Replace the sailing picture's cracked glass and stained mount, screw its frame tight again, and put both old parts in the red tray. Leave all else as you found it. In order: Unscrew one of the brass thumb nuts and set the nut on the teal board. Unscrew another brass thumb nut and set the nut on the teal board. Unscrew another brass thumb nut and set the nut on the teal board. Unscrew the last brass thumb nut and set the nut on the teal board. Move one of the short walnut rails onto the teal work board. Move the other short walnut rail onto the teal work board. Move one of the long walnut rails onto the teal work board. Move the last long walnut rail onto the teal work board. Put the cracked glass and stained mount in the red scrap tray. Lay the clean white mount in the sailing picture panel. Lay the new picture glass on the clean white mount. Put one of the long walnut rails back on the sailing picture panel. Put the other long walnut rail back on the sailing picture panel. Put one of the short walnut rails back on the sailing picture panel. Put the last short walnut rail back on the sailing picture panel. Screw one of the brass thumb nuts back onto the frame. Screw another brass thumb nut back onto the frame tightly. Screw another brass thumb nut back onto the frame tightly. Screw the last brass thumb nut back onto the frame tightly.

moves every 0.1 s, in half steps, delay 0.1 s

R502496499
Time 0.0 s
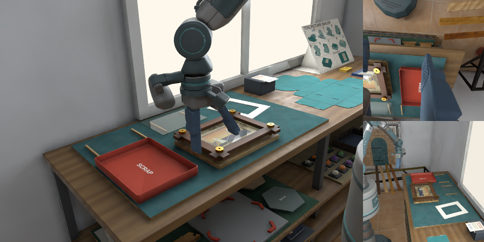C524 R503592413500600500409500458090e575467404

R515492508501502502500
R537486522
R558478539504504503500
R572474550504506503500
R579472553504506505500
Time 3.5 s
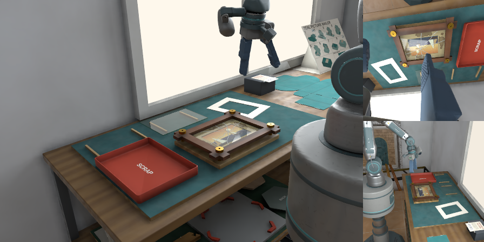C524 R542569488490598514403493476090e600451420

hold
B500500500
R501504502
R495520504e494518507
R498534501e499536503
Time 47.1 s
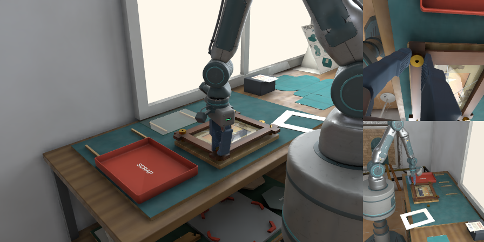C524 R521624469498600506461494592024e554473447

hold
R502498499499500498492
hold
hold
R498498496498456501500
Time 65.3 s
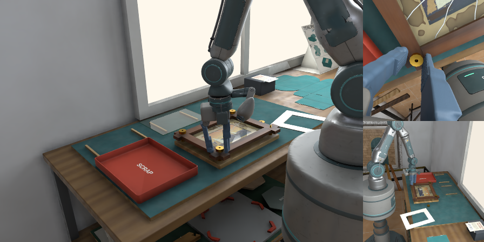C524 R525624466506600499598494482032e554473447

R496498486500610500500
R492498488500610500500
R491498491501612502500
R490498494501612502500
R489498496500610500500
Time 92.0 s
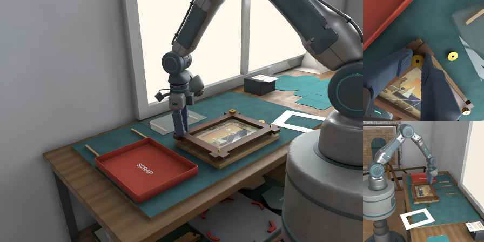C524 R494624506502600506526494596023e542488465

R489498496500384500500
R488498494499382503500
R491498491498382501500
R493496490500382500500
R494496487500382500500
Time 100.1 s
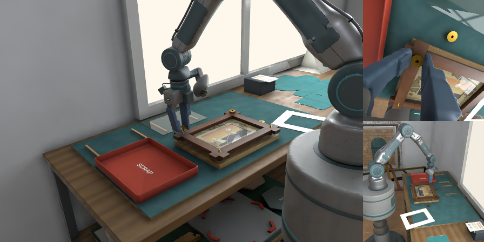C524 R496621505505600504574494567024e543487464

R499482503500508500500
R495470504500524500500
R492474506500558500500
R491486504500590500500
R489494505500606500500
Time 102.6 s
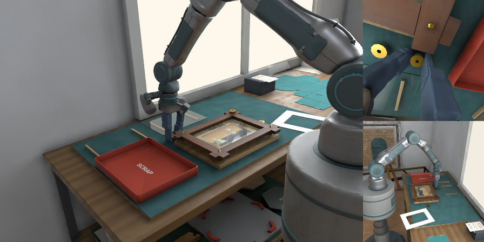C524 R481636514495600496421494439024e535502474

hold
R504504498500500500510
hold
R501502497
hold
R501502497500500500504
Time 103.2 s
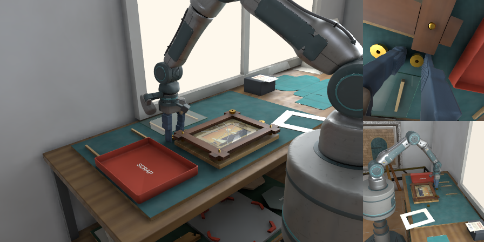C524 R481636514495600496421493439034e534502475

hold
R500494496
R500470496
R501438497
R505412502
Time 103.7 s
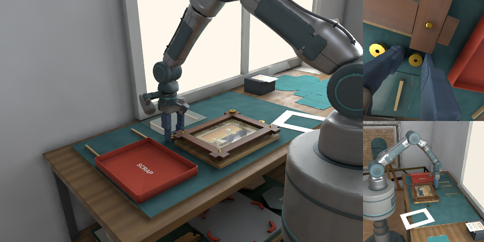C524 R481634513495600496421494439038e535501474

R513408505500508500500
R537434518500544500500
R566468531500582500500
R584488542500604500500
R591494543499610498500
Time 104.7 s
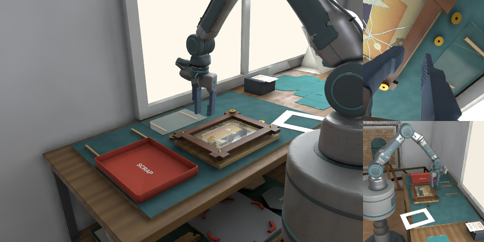C524 R513616529495600504424493565038e557484474

R594498544501612497500
R594498544502614499500
R592498540502610499500
R581498535501596497500
R564498527501576497500
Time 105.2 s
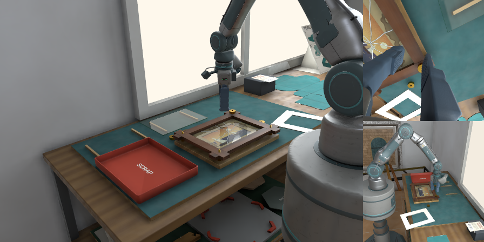C524 R540616542501600506528494596038e569483481

R535498514501544497500
hold
hold
R499498498500500500500
hold
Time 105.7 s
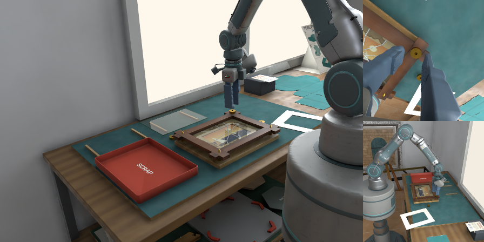C524 R546616545504600505553494584038e571484482

hold
hold
hold
R498498496
hold
hold
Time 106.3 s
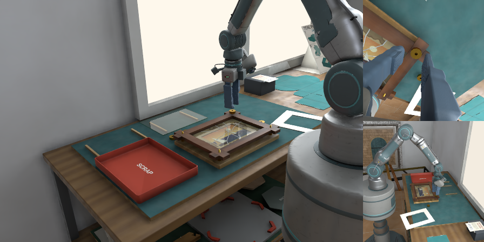C524 R546616545504600505553494584038e571484482

hold
R501516497500510500496
R503532496500518500500
R501536497500514500500
R500528496500506500497
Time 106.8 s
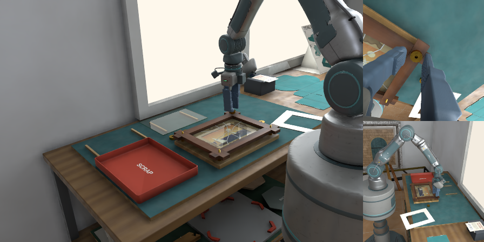C524 R546622545504600504561494579034e569487485

R500516496
R500504496
hold
R499498498500500500497
R499498498
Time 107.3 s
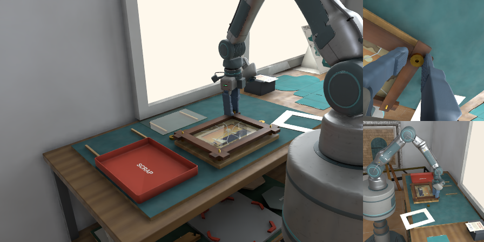C524 R546624544504600504561494579028e569488486

R499498498500500500489
hold
hold
R501498497
R501498497500500500492
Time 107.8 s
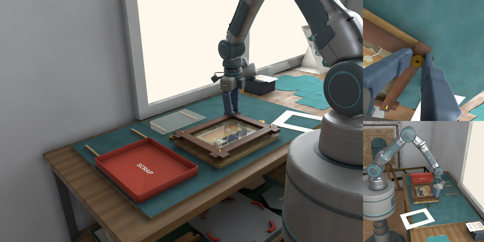C524 R546624544504600504561494579024e569488486

hold
hold
R496498500500452500500
R490498502501404502500
R487498502501386502500
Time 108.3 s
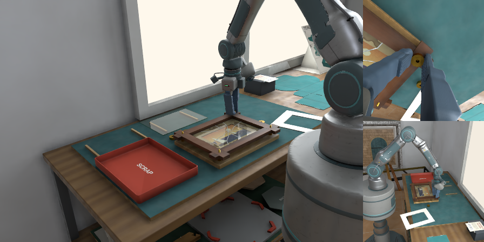C524 R545624544503600505540494591023e569488486

R487498500500384500500
R488498497500384500500
R488498493500386500500
R489498490498386501500
R490498489498384501500
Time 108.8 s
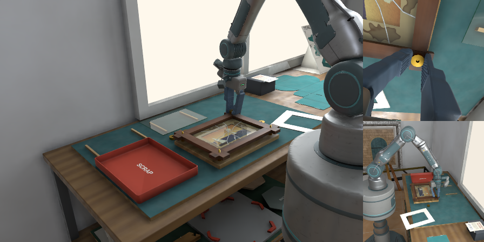C524 R542624544497600505438494578023e569487485

R491498486498384501500
R495498485498384501500
R498498486498386501500
R499498485498386501500
R504498485498384501500
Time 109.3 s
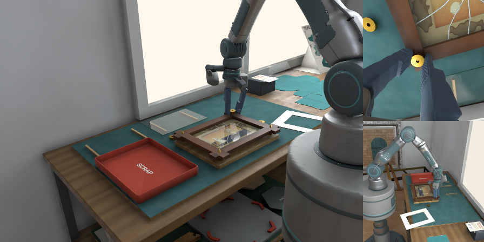C524 R541624541494600499402494482023e569488486

R507498486498384501500
R507498488498386501500
R510498489498386501500
R512498492498384501500
R513498494498384501500
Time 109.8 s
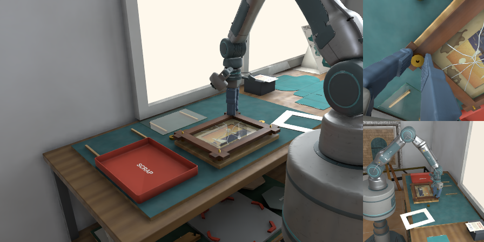C524 R543624539498600495480495402023e569488486

R514498496497384499500
R513498500497384499500
R512498503497386499500
R511498504499386498500
R508498507499384498504
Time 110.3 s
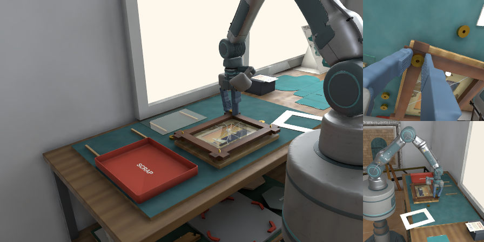C524 R546624539504600496570494429023e569488486

R506498508499384498500
R504498509500386500500
R502498510500392500510
R501498506499432498509
R499496503
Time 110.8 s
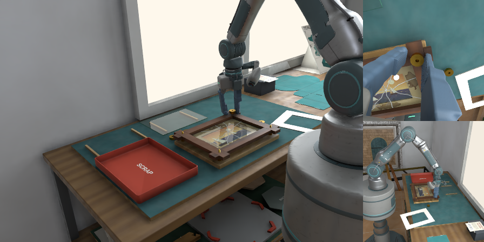C524 R547624542506600501597494525033e569488486

R500496500500498500500
R502494499501508502500
R503496492502550499500
R502498486502594499500
R499498483500614500500
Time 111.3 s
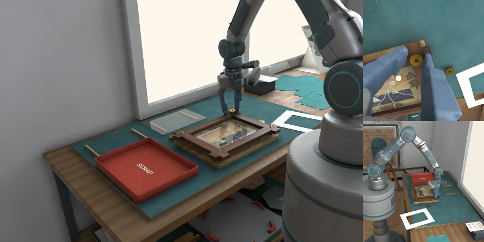C524 R547624541506600499599493490032e569488486

R497496484500618500500
R493498486500618500500
R490498487500618500500
R488498493500618500500
R487498495501618502500
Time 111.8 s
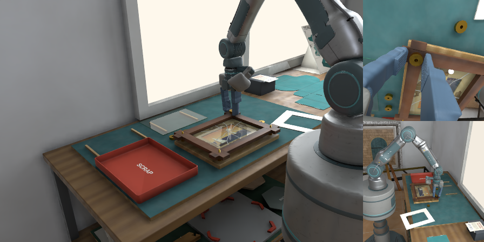C524 R545624538503600494546493411032e569488486

R487498495503618501500
R486498498500616500500
R486496502500616500500
R488498508500618500500
R491498509502618499500
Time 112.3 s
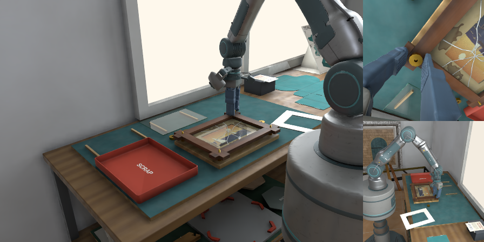C524 R541624538496600495441494419032e569488486

R493498512502618499500
R494496512503618501500
R500498513503616501500
R503498512500616500500
R506498513500618500500
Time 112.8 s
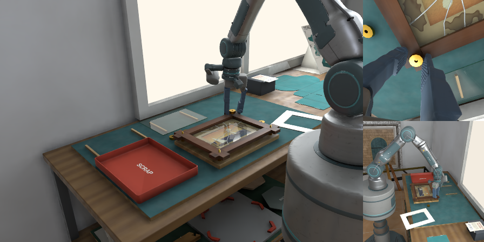C524 R540624542494600501402494516032e569488486

R508498512502618499500
R511496508502618499500
R512496507502618499500
R515498504502618499500
R515498499502618499500
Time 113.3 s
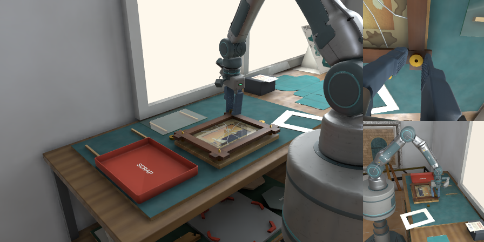C524 R543624545498600506471494595032e569488486

R516498497500618500500
R515498495500618500500
R514498491502610499496
R507498492501568497500
R501498493500524500485
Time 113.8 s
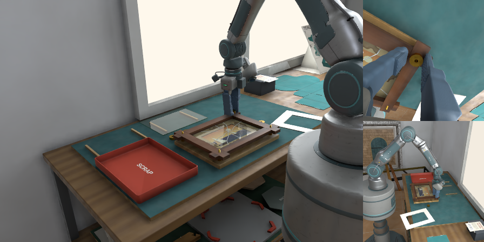C524 R546624544504600505568494573032e569488486

R498498496
hold
R499498498
R499498498500500500493
hold
hold
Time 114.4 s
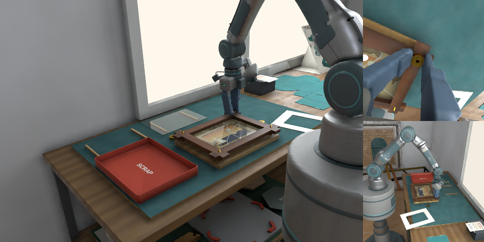C524 R546624544504600504571494571023e569488485

R494498501500450500500
R491498504500402500500
R488498503500384500500
R487498500500382500500
R486498498500382500500
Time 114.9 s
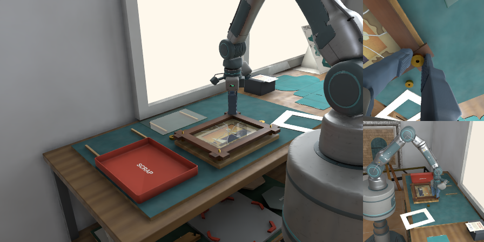C524 R544624545500600506498494600023e569487485

R486498493498382501500
R487498491498382501500
R489498490498382501500
R490498487501382502500
R493498486499382503500
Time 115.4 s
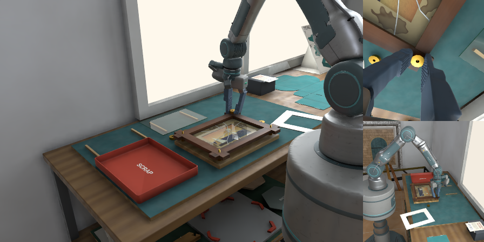C524 R541624543495600503415494553023e569488485

R495498485498382501500
R499498485498384501500
R501498484498384501500
R504498485498382501500
R507496486498382501500
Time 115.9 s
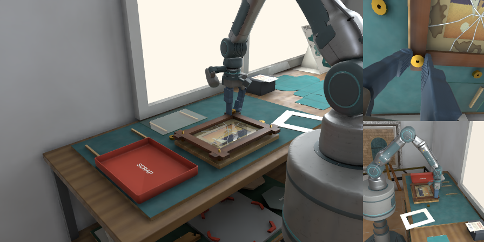C524 R541624540495600497415494448023e570488486

R508496489498382501500
R509498491498382501500
R510498493498382501500
R512498497498382501500
R511498499497382499500
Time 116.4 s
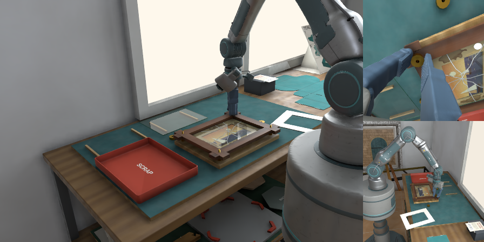C524 R544624539500600494508494401023e569488486

R510496502499382498500
R509496505500382500500
R508498507500382500500
R506498508499382498500
R502498510499382498500
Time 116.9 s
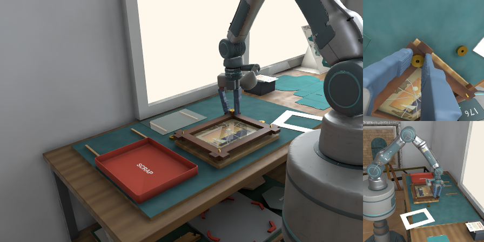C524 R547624540505600498593494463023e569488486

R500496509499390498510
R500496504500430500509
R500496500500474500500
hold
hold
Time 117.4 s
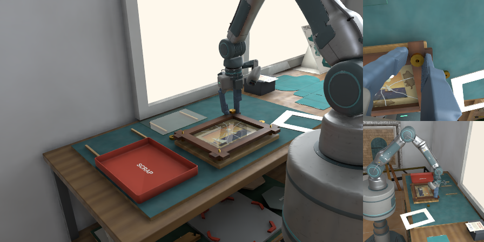C524 R547624542506600501596494527032e569488486

R502496499
R502496499500510500500
R503496492500550500500
R502498486500594500500
R499498483502614499500
R497498484500618500500
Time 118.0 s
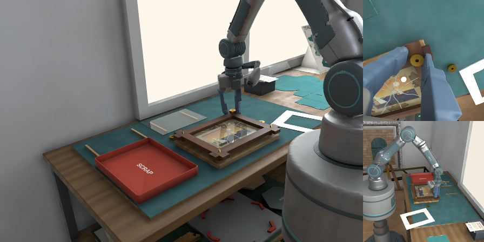C524 R547624541506600498598494480032e569488486

R493498486500618500500
R490498487500618500500
R487498491500618500500
R486498493500618500500
R488498497500616500500
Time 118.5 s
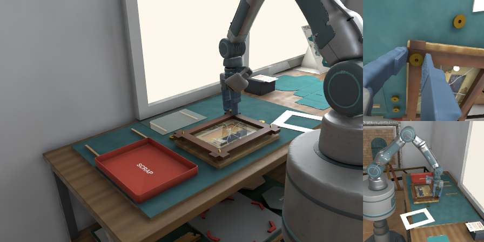C524 R545624538502600494536494407032e569488486

R487498500500616500500
R486498502501618502500
R487498506503618501500
R491496509502618499500
R492496511500618500500
